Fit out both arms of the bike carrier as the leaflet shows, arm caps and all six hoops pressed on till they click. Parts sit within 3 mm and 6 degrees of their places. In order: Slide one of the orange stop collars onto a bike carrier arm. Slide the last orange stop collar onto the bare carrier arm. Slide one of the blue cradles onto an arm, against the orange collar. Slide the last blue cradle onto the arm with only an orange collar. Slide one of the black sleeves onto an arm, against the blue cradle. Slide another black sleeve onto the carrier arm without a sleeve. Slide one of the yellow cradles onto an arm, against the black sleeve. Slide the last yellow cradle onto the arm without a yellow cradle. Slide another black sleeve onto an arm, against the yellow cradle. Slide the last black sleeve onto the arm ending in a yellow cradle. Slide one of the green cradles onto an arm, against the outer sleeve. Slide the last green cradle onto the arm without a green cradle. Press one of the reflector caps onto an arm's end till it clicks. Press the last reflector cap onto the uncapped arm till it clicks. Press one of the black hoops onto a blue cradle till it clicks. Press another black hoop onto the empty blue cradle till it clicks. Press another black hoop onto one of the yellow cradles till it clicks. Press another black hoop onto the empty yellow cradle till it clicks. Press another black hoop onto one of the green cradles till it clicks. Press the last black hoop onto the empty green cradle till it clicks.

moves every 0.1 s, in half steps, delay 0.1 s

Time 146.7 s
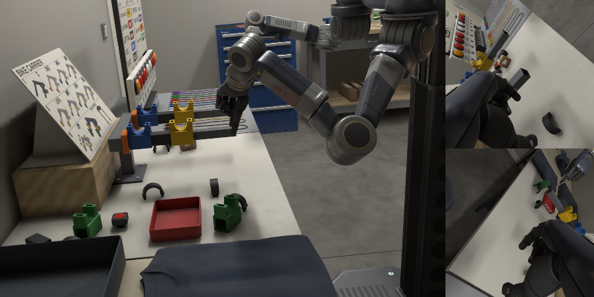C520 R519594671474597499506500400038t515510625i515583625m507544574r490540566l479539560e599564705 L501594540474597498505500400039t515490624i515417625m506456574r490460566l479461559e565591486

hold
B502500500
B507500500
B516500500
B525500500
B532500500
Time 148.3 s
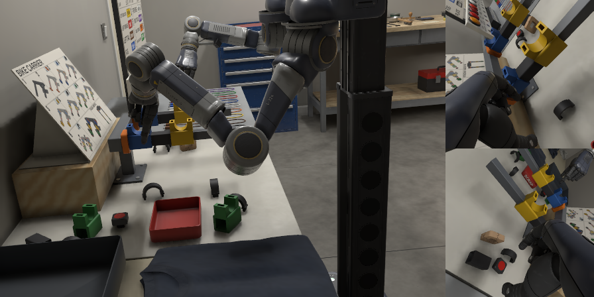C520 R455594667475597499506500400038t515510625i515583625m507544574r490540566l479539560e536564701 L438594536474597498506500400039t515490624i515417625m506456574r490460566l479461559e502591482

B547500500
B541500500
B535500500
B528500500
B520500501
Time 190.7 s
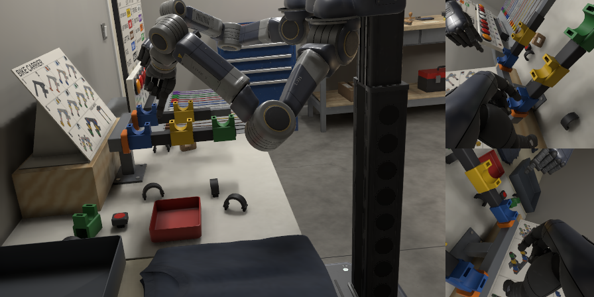C520 R437570611450587498505501400033t515514624i515579625m506544574r490540566l478539560e505554692 L455579538468595501505503400039t515490624i515417626m506456574r490459566l479461559e522580489

hold
hold
L492506494500494500500t500502500i500497500
L479516487500486500500t500503500i500496500
L468526478500478500500t500502500
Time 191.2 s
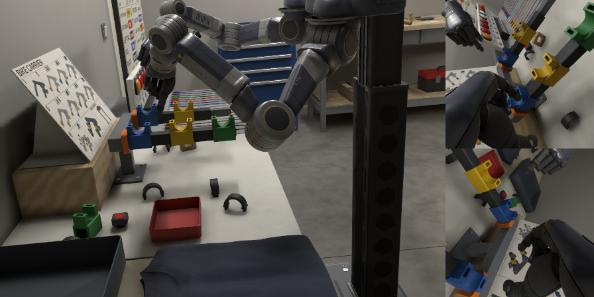C520 R438570612450586498504500400033t515514624i515579625m506544574r490540566l478539560e505554693 L454579537468595500508503400041t515491624i515415626m506456574r490459566l479461559e523581489

L459532470499468501500
L454534469499464501500
L454534472499462501500
L454534472497462500500
L457532472496462501500
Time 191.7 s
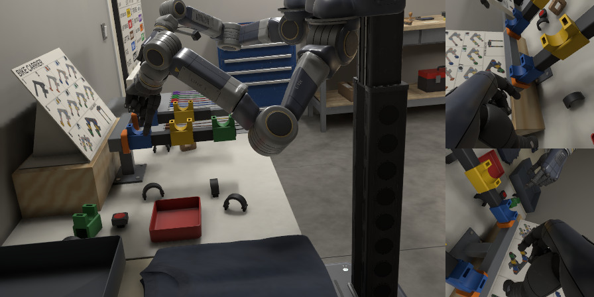C520 R438570612450586498505501400033t515514624i515579625m506544574r490540566l478539560e505554693 L442589529470595490539502408043t515493624i515413626m506456574r490459566l479461559e524584491

L458530473497462503500
L460530475499462501500
L458530473499462501500e494500505
L458530473497462503500
L458530473497462503500
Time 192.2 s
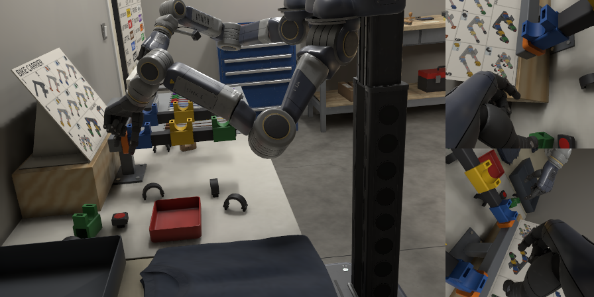C520 R438570612450586498505501400033t515514624i515579625m506544574r490540566l478539560e505554693 L430598520476594478569500427043t515493624i515413626m506456574r490459566l479461559e523586493

L458530473499464501500
L458532473499464501500
L458534473499462501500
L459536470496462501500
L456540467496462501500
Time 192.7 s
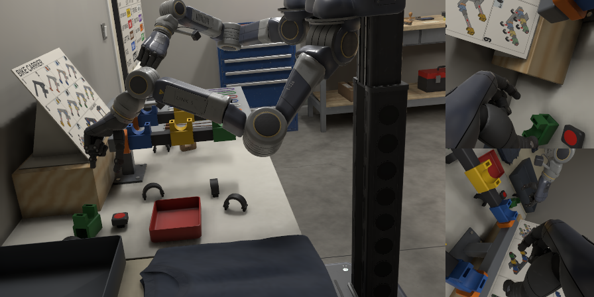C520 R437570612450586498505501400033t515514624i515579625m506544574r490540566l478539560e505554693 L418607512485594469590500456043t515493624i515413626m506456574r490459566l479461559e518585498

L459548467499464501500
L467554468499468501500
L481548474499480501500
L492536483
L499520493
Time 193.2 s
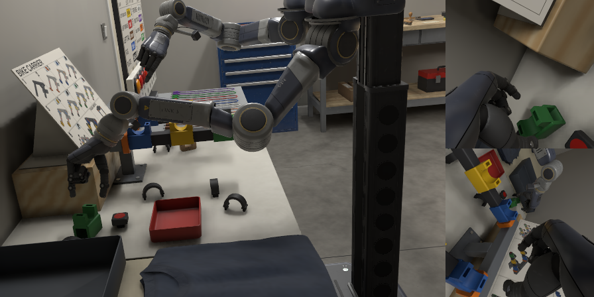C520 R437570612450587498505501400033t515514624i515579625m506544574r490540566l478539560e505554693 L409620504494593465598499481043t515493624i515413626m506456574r490459566l479461559e514585503

L501506499
hold
hold
L502508496t500495500i500504500
L500518492
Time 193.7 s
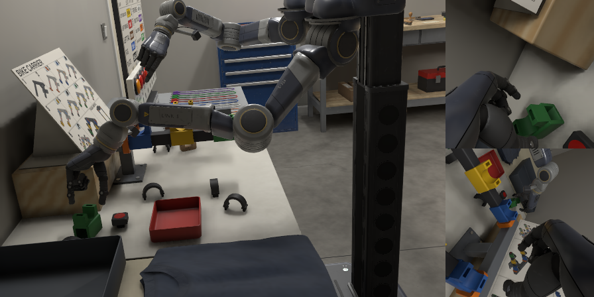C520 R438570612450586498505500400033t515514624i515579625m506544574r490540566l478539560e505554693 L409623503494593465598500481043t515493624i515413626m506456574r490459566l479461559e514585503

L500528489i500504500
L500534486t500497500i500504500
L500538486t500497500i500505500
L500536489t500497500i500505500
L500526492t500497500i500505500
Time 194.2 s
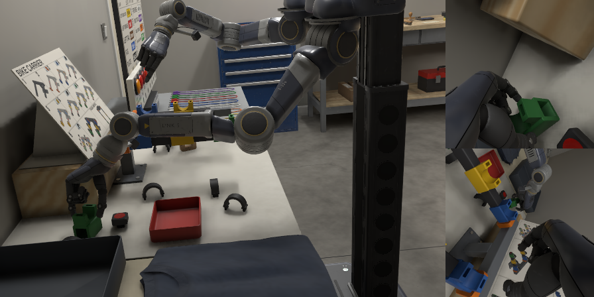C520 R437570612450587498505500400033t515514624i515579625m506544574r490540566l478539560e505554693 L409632500494593465598499481033t515486624i515421626m506456574r490459566l479461559e515587504

L502514493t500496500i500505500
L502506496t500496500i500505500
Lt500496500i500505500
Lt500496500i500506500
Lt500496499i500505499
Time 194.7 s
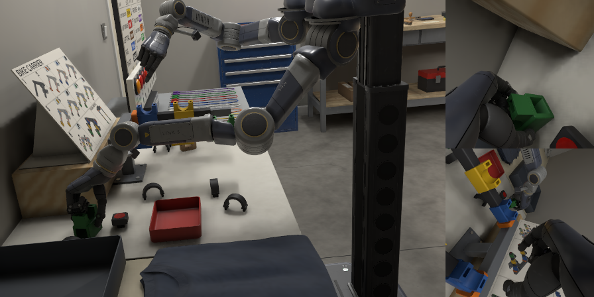C520 R437570612450587498505500400033t515514624i515579625m506544574r490540566l478539560e505554693 L408635498494593465598500481025t515482624i515428626m506456574r490459566l479461559e515587505

Lt501488498i501512497m500500497r500500498l500500498
Lt501480496i502519495r500500497
Lt501480496i502519495m500500497l501500497
Lt501478495i502520494m500500497r500500497
Lm500500497l501499498
L504496502m500500497r499500497l500500498
Lm500500497r499500497l500500498
